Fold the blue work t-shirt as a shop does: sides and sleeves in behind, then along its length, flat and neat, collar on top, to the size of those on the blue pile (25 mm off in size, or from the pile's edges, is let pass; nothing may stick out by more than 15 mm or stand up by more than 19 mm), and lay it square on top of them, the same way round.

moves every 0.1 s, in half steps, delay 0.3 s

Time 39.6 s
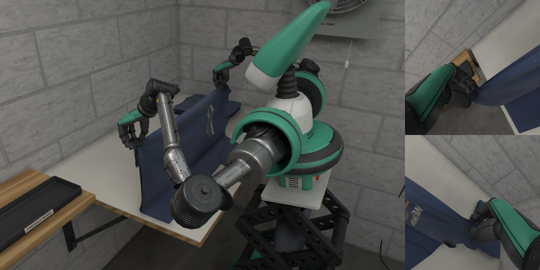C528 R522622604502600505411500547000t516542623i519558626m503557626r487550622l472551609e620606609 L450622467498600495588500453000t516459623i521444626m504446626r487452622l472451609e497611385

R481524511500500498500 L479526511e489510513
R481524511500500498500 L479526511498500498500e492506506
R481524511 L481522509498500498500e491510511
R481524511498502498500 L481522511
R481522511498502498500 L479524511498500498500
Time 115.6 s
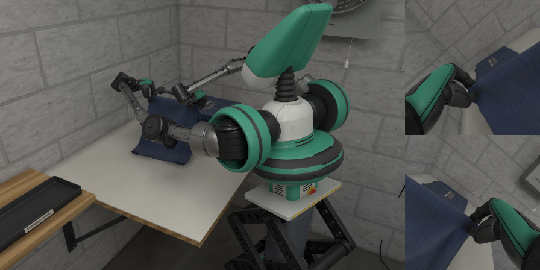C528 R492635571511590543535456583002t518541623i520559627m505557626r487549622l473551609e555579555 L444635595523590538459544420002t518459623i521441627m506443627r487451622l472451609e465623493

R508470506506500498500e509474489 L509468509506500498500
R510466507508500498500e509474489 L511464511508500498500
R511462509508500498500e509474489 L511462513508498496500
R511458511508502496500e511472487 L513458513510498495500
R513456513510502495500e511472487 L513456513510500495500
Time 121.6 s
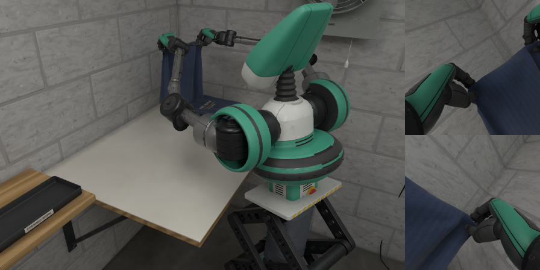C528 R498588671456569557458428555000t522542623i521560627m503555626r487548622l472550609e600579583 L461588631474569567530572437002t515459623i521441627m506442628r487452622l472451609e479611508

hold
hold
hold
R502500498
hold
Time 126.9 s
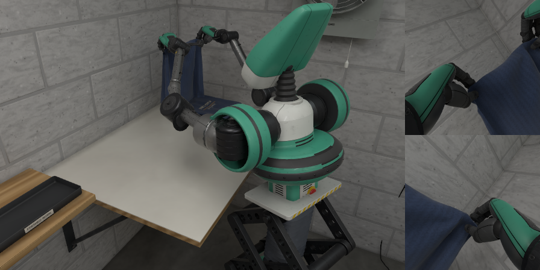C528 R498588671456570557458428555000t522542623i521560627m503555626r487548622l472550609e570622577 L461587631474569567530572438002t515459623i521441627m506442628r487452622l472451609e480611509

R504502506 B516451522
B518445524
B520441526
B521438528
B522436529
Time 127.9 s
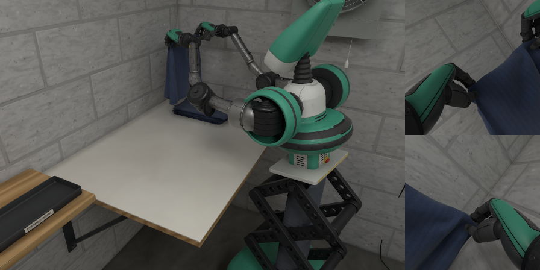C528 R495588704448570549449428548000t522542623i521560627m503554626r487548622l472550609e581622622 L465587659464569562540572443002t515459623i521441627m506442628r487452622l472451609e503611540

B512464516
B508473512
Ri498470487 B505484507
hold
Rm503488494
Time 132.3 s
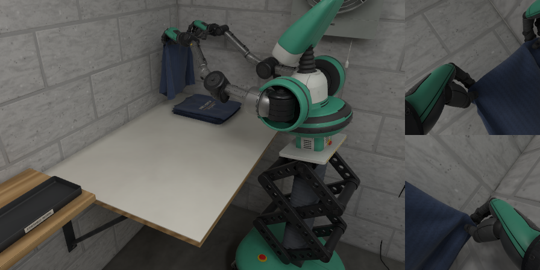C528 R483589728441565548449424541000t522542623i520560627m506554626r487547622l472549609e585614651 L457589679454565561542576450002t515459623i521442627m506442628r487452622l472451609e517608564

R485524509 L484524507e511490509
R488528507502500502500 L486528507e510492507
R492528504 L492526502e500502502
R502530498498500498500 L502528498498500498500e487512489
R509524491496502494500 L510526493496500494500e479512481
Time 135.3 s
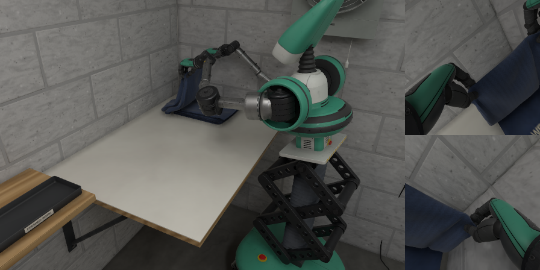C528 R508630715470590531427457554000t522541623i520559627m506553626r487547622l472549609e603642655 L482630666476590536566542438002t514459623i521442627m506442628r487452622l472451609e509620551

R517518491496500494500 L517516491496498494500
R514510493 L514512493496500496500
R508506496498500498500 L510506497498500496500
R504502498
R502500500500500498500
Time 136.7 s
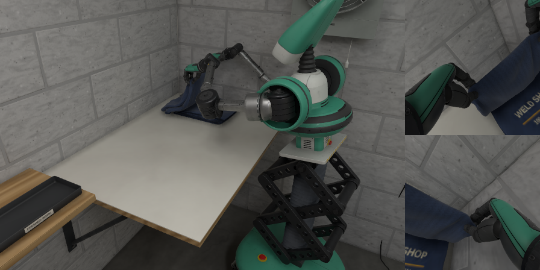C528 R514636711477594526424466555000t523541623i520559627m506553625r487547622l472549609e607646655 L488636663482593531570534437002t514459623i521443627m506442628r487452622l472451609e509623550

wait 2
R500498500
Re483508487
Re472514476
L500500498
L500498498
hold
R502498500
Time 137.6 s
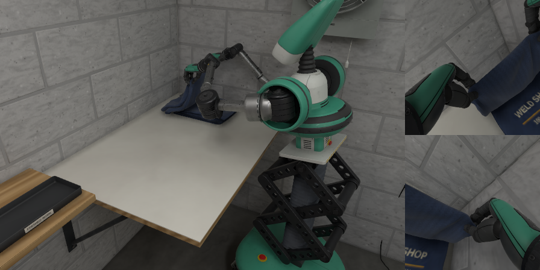C528 R514636711476594526424466555000t523541623i520559627m506553625r487547622l472549609e604648653 L488636663482593531570534437002t514459623i521443627m506442628r487452622l472451609e509623550

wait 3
R504502498 L504502498
R510506495498500498500 L510506495
R515514491 L515514491498500498500
R519518489498498498500 L521518489498500496500
R523522487498498496500e513522491 L523522487498500496500e498506492
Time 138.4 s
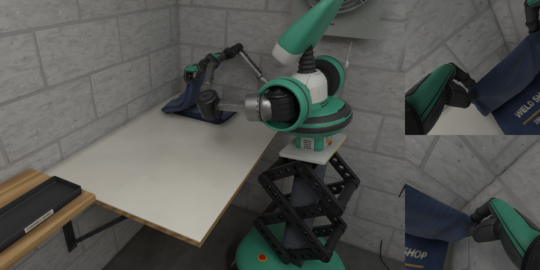C528 R514636711477594526424466555000t523541623i520559627m506553625r487547622l472549609e604648652 L489636663482593531570534437002t514459623i521443627m506442628r487452622l472451609e509623550

R525522486498500496500 L523522487496500496500
R525522486496500496500 L523522487496498496500
R525522488496500496500 L525524486498498496500
R525524486498498496500 L527522486498500496500
R523522487498498496500 L525524486498500494500
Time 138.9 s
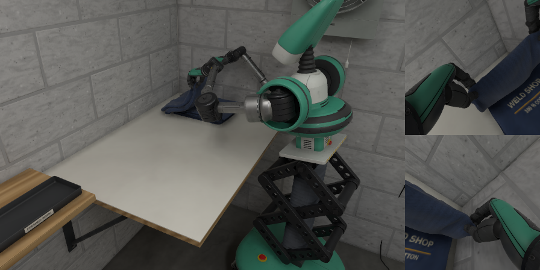C528 R520642708479595524423469555000t523541623i520559627m506553625r487547622l472549609e608653650 L494642660484594529571531437002t514459623i521443627m506442628r487452622l472451609e508626548

R523522487498500496500 L523522487498500494500
R523522487496500496500 L525522486496500496500
R523522487496500496500 L523522489496500496500
R523520489498500496500 L521520491
R517516491498498496500 L517516491
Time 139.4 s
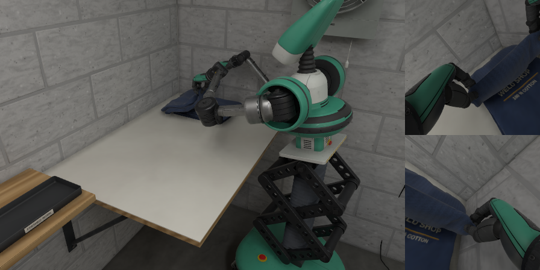C528 R526648705481596522421472555000t523541623i520559627m506553625r487547622l472549609e613659649 L501648656488595527572527437002t514459623i521443627m506442628r487452622l472451609e508630545

R512510493 L514510493498500498500
hold
hold
hold
hold
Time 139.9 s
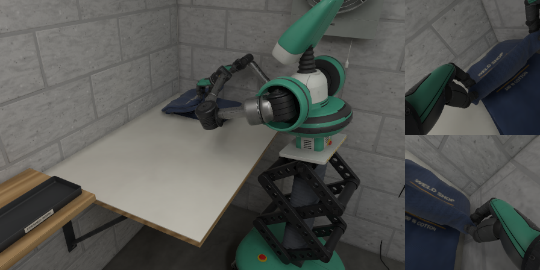C528 R532653702484597520420475555000t523541623i520559627m506553625r487547622l472549609e618662647 L506653653489596525573525436002t514459623i521443627m506442628r487452622l472451609e509633544

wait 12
R504502498 L502502498
R506506498 L506506496
R510512495 L510512493500500498500
R512514493500500498500 L512516493
R513518491498500498500 L516518493500500498500e500506494
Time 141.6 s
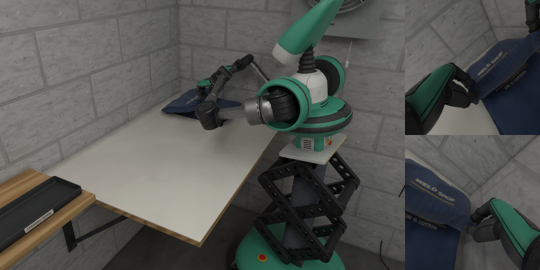C528 R532653702484597520420476555000t523541623i520559627m506553625r487547622l472549609e618662647 L506654653490596525573524436002t514459623i521443627m506442628r487452622l472451609e509633544

R517520491498500498500 L517520491e500506492
R519520491 L517520489500500498500e500508492
R519520491498500498500 L517520489
R517520491 L519520489498500496500
R517518489498500498500 L519518491
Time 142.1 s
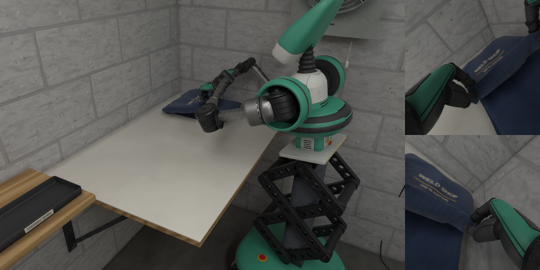C528 R536658700485597519420477555000t523541623i520559627m506553625r487547622l472549609e622665645 L510659651491596525573523436002t514459623i521443627m506442628r487452622l472451609e509635543

R519516489 L519518491
R521516489500500496500 L521516489500500498500
R521514489 L521514489
R521514489498500498500 L519514489498500498500
R519512489498500498500 L521514489498500496500
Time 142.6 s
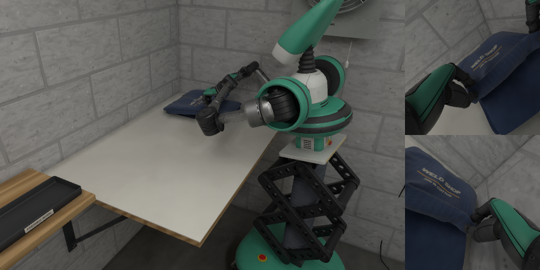C528 R541664697486597518420479556000t523541623i520559627m506553625r487547622l472549609e627668642 L515664649493597524574521436002t514459623i521443627m506442628r487452622l472451609e509638541

R519514489 L521514489
R521512489498500498500 L521512489498500498500
R521512489 L521510489498500498500
R521508489498500496500 L521508489498500498500
R517506491 L517508489
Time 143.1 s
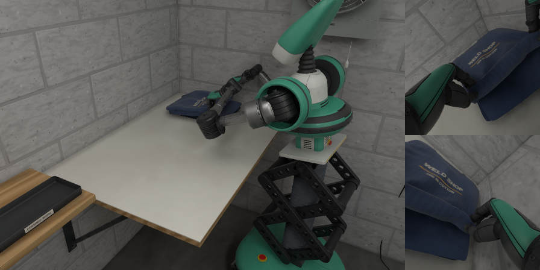C528 R546667694488598517419481556000t523541623i520559627m506553625r487547622l472549609e633671640 L521668646495597523574519436002t514459623i521443627m506442628r487452622l472451609e510641540

R514506493 L514506493
R508504496 L508502496498500498500
R504500498 L506500498
hold
hold
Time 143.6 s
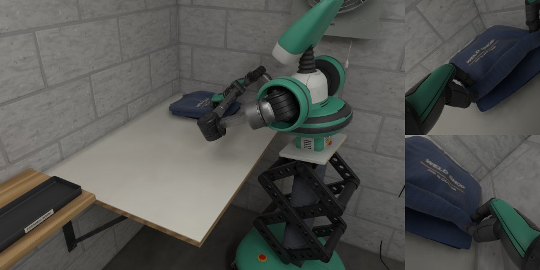C528 R551670692490598516419482556000t523541623i520559627m506553625r487547622l472549609e637672638 L525670643496597522574518436002t514459623i521443627m506442628r487452622l472451609e511643539

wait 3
R504502500 L504502500
R508504498 L508504498
R512506495498502498500 L512506495e498498500
R514506495 L514506495498500498500
R512506497498500498500 L512506497
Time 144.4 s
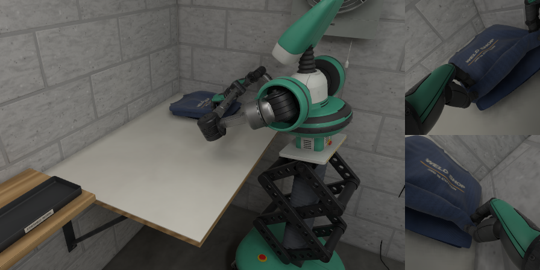C528 R552670692490598516419483556000t523541623i520559627m506553625r487547622l472549609e638673637 L526670643496598522574517436002t514459623i521443627m506442628r487452622l472451609e511643539

R510504497 L510506497
L508504498500500498500
R502500500
hold
hold
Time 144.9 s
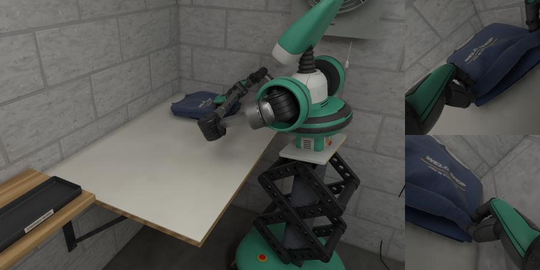C528 R554672691491599515419484557000t523541623i520559627m506553625r487547622l472549609e640673636 L529672642497598521575516435002t514459623i521443627m506442628r487452622l472451609e511643540

hold
R504500498500500498500t498532482i499476489m499492495r500503500l499503501 L504500500498500498500t505467482i499523489m498514492r500498500l500498501
R508500496498500496500t495510495i500493497m498506499r499515502l497513502 L506502498496500496500t502489494i500505496m498499496r500489501l498487502
R508500496496500494500t493483501i500516500m498523501r498526502l498526501 L508502496496500496500t501517501i501483500m498485498r500473501l498474501
R508500498t492472501i499522499m499526500r500525500l500527500 L508500496498500496500t501528501i501483499m500481498r500470500l500473500
R508500498498500496500t493469501i500522498m500522499r501516499 L508498496498500496500t501531501i500477499m500480499r501474498
R508500496498500494500t497482500i500511498m500510499r502509498l501510499 L508498496496500496500t500518500i500487499m500488500r501490498l501490499
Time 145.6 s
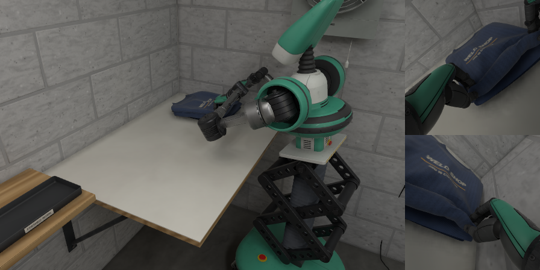C528 R555672690492599514419486557001t523541623i522559627m505555625r487551622l471553610e640673636 L529672642498598520575514435003t514459623i520442626m504441627r487450622l471447610e511643540

R508498496496500494500t499495500m500502500r501507499l502505499 L508500498496500496500t500505500i500494500m500496500r501497499l502495499
R508500496496500496500t501501500i500499500r500505499 L506500498496500496500
R508500496498500496500l501502499 L506500496496500496500t500498500i500502500
R508500496498500496500 L506500496498500496500i500501500
R508500496498500496500 L508500496498500496500
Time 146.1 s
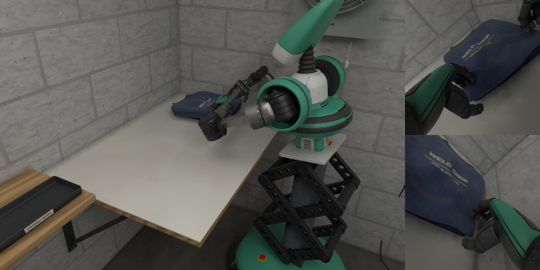C528 R557672689497599511418491557055t514512624i521581625m504581625r488578622l471581610e640673638 L532672641502599517575510435056t515489624i521418625m504418625r488419621l471419610e512644541

R508500498496500496500 L508500496496500496500
R508500498496500494500 L508500498496500496500
R508500498498500494500 L508500498498500496500
R508500496498500496500 L508500496498500494500
R508500496498500496500 L508500496496500496500m500501500
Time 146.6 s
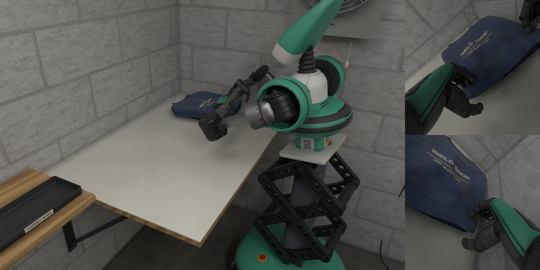C528 R559672688500600508418495557052t515513624i521580625m504580625r487581622l472583609e640672638 L534672639505599513575505435053t515487624i521419625m504419625r488419621l473417609e512644541

hold
hold
hold
L500498498500500498500
R500496498 L502496498
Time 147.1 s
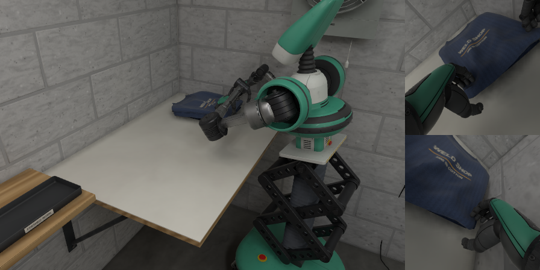C528 R561672687504600506418500557052t515513624i521580625m504580625r487581622l472583609e641672639 L536673639508599511576501435053t515487624i521419625m504419625r488419621l473417609e513644542

R500492500 L502494500500500500500m501502500
R500486500 L500486500
R500478500 L498478500498502502500
R498470498500498500500 L498472500
R496466500 L496466500498500502500m499499500
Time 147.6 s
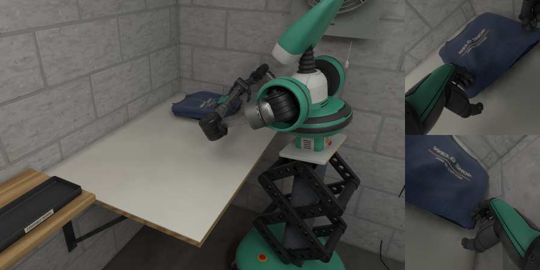C528 R561671687504600506418500557052t515513624i521580625m504580625r487581622l472583609e640672639 L536672638509599511576500435052t515487624i521419625m504420625r488419621l473417609e513644542

R496464500 L494462498498502502500
R494464500500498500500 L494464498496502502500e493476508
R492466500502496500500 L492464500496504504500
R488468501502492500500 L488464501496506506500
R484466503504490500500 L482466499496506506500
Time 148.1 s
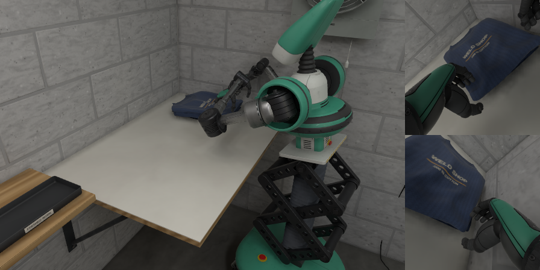C528 R560663687504600506417500556052t515513624i521580625m504580625r487581622l472583609e637669643 L534663638507599509574500433052t515487624i521419625m504420625r488419621l473417609e512641544

R480466505504492500500 L476468497496506506500
R474468508504492500500 L468468496496506506500
R471468510504490500500 L462466496498508506500
R467468512506490500500 L456468495498508506500
R461470512506492500500 L452470495496506506500
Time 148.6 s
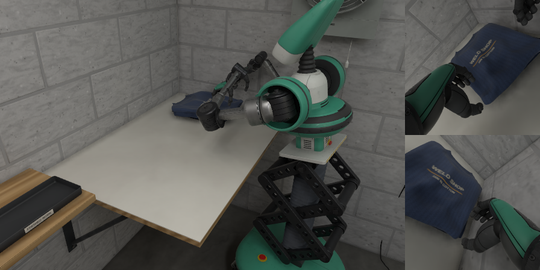C528 R556654688503600509414498550052t515513624i521580625m504580625r487581622l472583609e631665648 L530654638502600505571502430052t515487624i521419625m504420625r488419621l473417609e510634545

R457470515504492502500 L448470495496506506500
R453470517504492502500 L442470496496508508500
R451472517504492500500 L438470494496506508500
R449474519506492500500 L436474494496506506500e487476483
R449476519506492502500 L438476494498506506500e487478481
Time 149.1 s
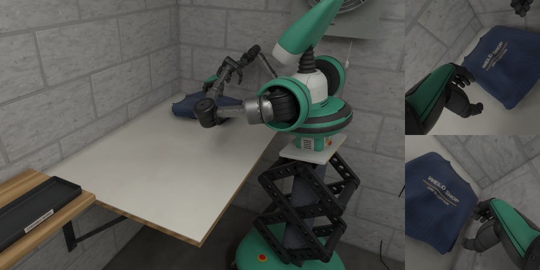C528 R546646692503599513409497542052t515513624i521580625m504580625r487581622l472583609e622658653 L516646637497600502566504425052t515487624i521419625m504420625r488419621l473417609e506629542

R455478517504492502500 L440478494498506506500
R463484512502494502500 L454484495498504504500
R475488510502496502500 L468488496500502502500
R486492505 L484494497500502502500
L494498500
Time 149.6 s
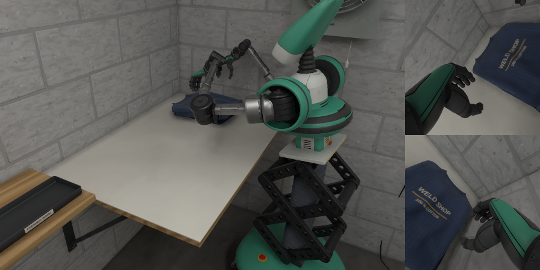C528 R532639697502598517407496535052t515513624i521580625m504580625r487581622l472583609e612649657 L499640635491600499561505421052t515487624i521419625m504420625r488419621l473417609e503624538

hold
hold
hold
R496502502502498500500 L498500504500502502500
R490502505504496500500 L494502508498504504500
R483504509506494500500 L491504517498506506500
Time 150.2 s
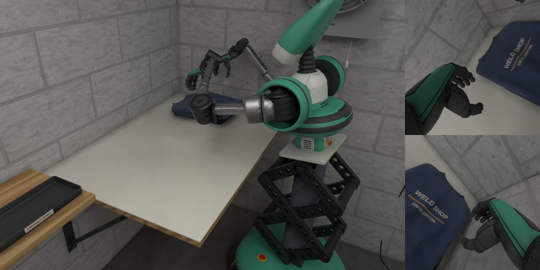C528 R530638698501598518406495534052t515513624i521580625m504580625r487581622l472583609e609646657 L496639635490599499560506420052t515487624i521419625m504420625r488419621l473417609e503623537

R477508511508494500500 L486508527499510510500
R469512516510492499500 L480512533499514514500
R465516518512490499500 L476514538497516514500
R463516518514488499500 L476516540497518516500
R463518518516486499500 L476518540499518518500
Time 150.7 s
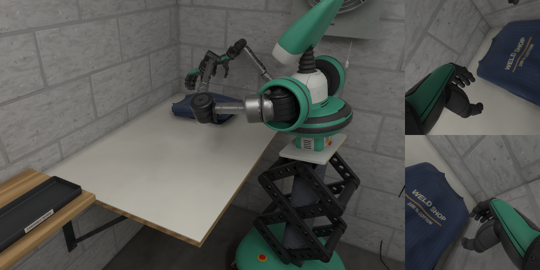C528 R526640700501598522405494530052t515513624i521580625m504580625r487581622l472583609e608646657 L494640638485599499556507417052t515487624i521419625m504420625r488419621l473417609e503622539

R463520518516486499500 L476520540499520518500
R463520518514488499500 L476520540497520518500
R465520518514488501500 L476522538497520518500
R467522516514486501500 L478522537497520518500
R467522516516486499500 L478524535499518518500e509496517
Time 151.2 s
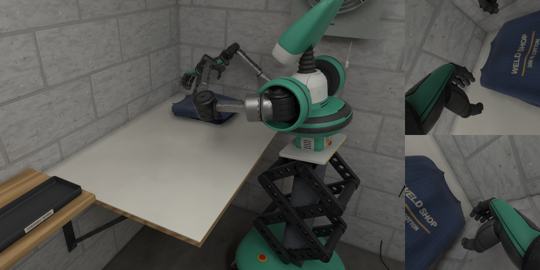C528 R516644706499594534402493518052t515513624i521580625m504580625r487581621l472583609e605643656 L487645649470596500540512409052t515487624i521419625m504420625r488419621l473417609e506622545

R469522516516488499500 L480524533499518518500
R471524514514488499500 L480524531497520518500
R473526514514488499500 L482526531497520518500
R473526514516486499500 L482524531499520518500
R473526514514486501500 L482526531499520518500
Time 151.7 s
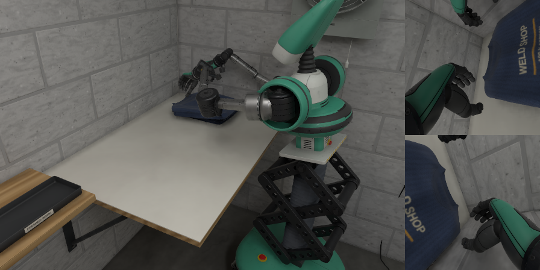C528 R507650711496588546400492506052t515513624i521580625m504580625r487581621l472583609e602641655 L480651659455589503521514403052t515487624i521419625m504420625r488419621l473417609e509621551

R475526514512488501500 L482526529499518516500
R477526513512492501500 L484526527501516514500
R479528511512492501500 L485528525503514512500
R481530511510492501500 L483532523503512512500
R483530511508492502500 L485532521503512510500
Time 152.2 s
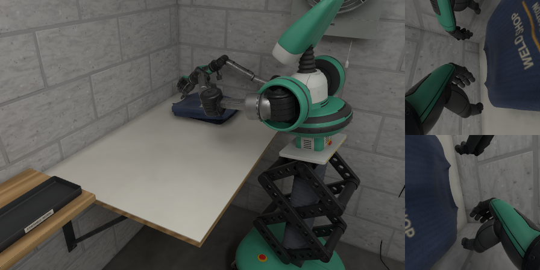C528 R499658715490582556400493493052t515513624i521580625m504580625r487581621l472583609e599640654 L474658668443581510500512401052t515487624i521419625m504420625r488419621l473417609e513623556

R483528511508494502500 L487528519503512510500
R484524507508494502500 L489524517502510508500
R490520505506494502500 L493522514502510506500
R494516504504496502500 L494516508502506506500
R496510502 L496508504502504504500
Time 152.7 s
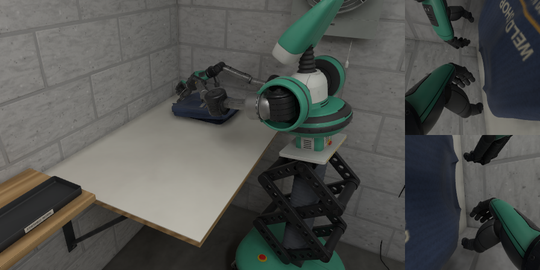C528 R493666719486577563401493486052t515513624i521580625m504580625r487581622l472583609e596639652 L470666675437575518487513402052t515487624i521419625m504420625r488419621l473417609e518625562

R498502500502500500500
L500500500
hold
R500500500
hold
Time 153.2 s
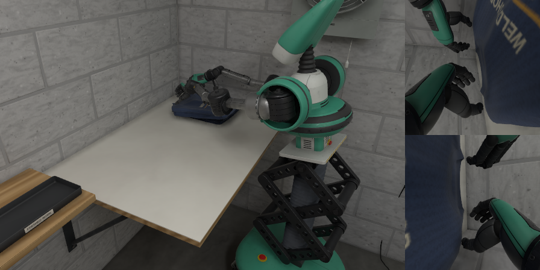C528 R491669720483574565402493483052t515513624i521580625m504580625r487581621l472583609e594638651 L468670678435572523481514403052t515487624i521419625m504420625r488419621l473417609e521626564

hold
R500504498 L500504500
R500508500 L500508500
R500512500 L502510500e500494502
R500510500 L500510500e498492502
R502510500 L498510498e500498502
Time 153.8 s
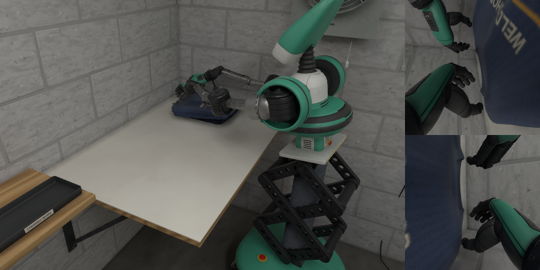C528 R491670720483574565402493483052t515513624i521580625m504580625r487581621l472583609e594638651 L468670678435572523481514403052t515487624i521419625m504420625r488419621l473417609e521626564

R502510500 L502510498
hold
L500502500
R500500500 L500500500
R500500500
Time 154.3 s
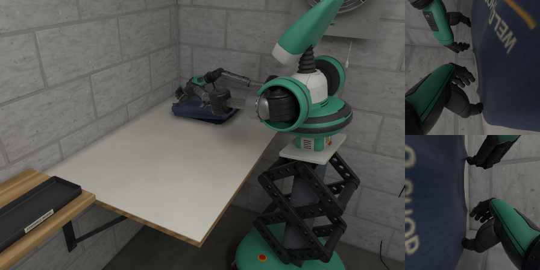C528 R491673720483574565402493483052t515513624i521580625m504580625r487581621l472583609e594639651 L469673678435572523481514403052t515487624i521419625m504420625r488419621l473417609e521626565

hold
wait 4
L498498498
hold
hold
hold
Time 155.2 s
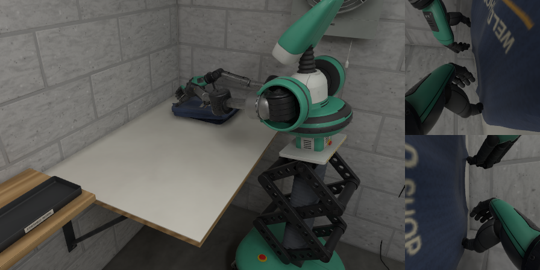C528 R491673720483574565402493483052t515513624i521580625m504580625r487581622l472583609e594639651 L469673678435572523481514403052t515487624i521419625m504420625r488419621l473417609e521626565

R500502500t500501501 L502502500
R500504500 L500506500
R500506498 L500508500
R500506500t501500500 L500506500
R500504500
Rt501500499
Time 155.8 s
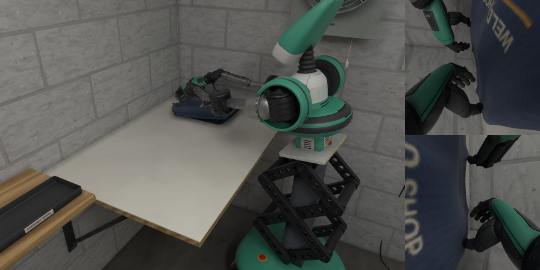C528 R491674720484574565402493483052t515514625i521580625m504580625r487581621l472583609e594639651 L468674677435572523481514403052t515487624i521419625m504420625r488419621l473417609e521626565

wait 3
Lt501500501
R500500500 L500500500
Rt501499500
hold
Rt502499500
hold
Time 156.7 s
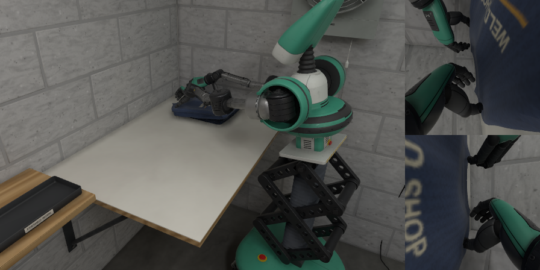C528 R491675720484574565402493483052t515514624i521580625m504580625r487581621l472583609e594639651 L468675677435572523481514403052t515487625i521419625m504420625r488419621l473417609e522627565

R500502500
L500502500
R500504500 L500504500t501501499
Rt501500501
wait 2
Rt502500500
hold
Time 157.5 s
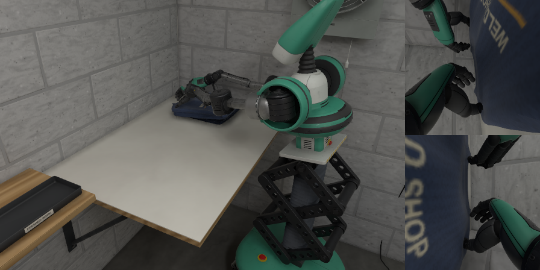C528 R491675720483574565402493483052t515513624i521580625m504580625r487581621l472583609e594639650 L468675677435572523481514403052t514487624i521419625m504420625r488419621l473417609e522627566

R500504502 Lt502501501
Rt502500500
hold
Lt503500500
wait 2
R500504500502500498500 L500502500496500504500t503501500
R500504500504500494500 L502504500494498508500
R500504500504500492500 L502504502493498508500
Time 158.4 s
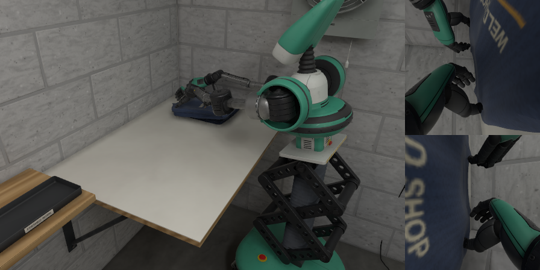C528 R491675720484574565402494483052t515513624i521580625m504580625r487581621l472583609e593639650 L468675677435572523481514403052t514486624i521419625m504420625r488419621l473417609e522627566

R500506500504500492500 L502504502492500506500
Rt503499500 L502502500496500504500
hold
hold
L500502502500500500500
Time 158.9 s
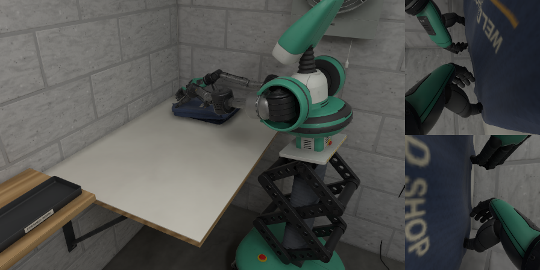C528 R491676720488573567402500483051t515514624i521580625m504580625r487581621l472583609e592638650 L469676677431570519481508402052t515486624i521419625m504420625r488419621l473417609e524626567

hold
Rt503498500
Rt502502500i500497500m500497500r500497500l500497500 Lt502498500i500503500m500503500r500503500l500501500
Rt501504500i500495500m500495500r500495500l500495500 Lt501495500i500505500m500505500r500505500l500504500
Rm500495500l500495500 Lt500495500i500505500
